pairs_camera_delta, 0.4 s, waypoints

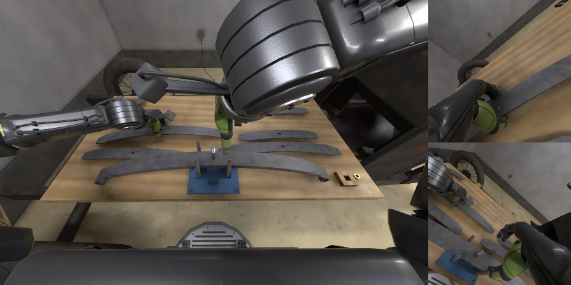R 23 -19 321, 0 62 79, -2 -78 62, 65, tips 15 7 124, 24 87 125, 6 87 125, -10 40 66, -22 39 59. L -212 -44 573, -1 57 82, 6 82 -57, 30, tips 15 -24 124, 23 -71 125, 6 -67 125, -10 -41 65, -22 -39 59. Base. Head 0 52. Camera 467, 0 -61 -79

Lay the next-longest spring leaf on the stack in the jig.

R: position x=+82 y=-40 z=+7 rotation rx=-0.1 ry=+0.1 rz=+0.0 grip=+1 thumb thumb_x=+0 thumb_y=+0 thumb_z=+0 index index_x=+0 index_y=+0 index_z=+0 middle middle_x=+0 middle_y=+0 middle_z=+0 ring ring_x=+0 ring_y=+0 ring_z=-1 little little_x=+0 little_y=+0 little_z=+0 | L: position x=+0 y=-4 z=-6 rotation rx=+0.1 ry=+0.0 rz=+0.0 grip=-18 thumb thumb_x=+1 thumb_y=-16 thumb_z=-4 index index_x=-1 index_y=+8 index_z=-2 middle middle_x=+0 middle_y=+10 middle_z=-3 ring ring_x=+0 ring_y=+0 ring_z=-4 little little_x=+1 little_y=-1 little_z=-4 | base forward=+0 left=+0 turn_left=+0.0
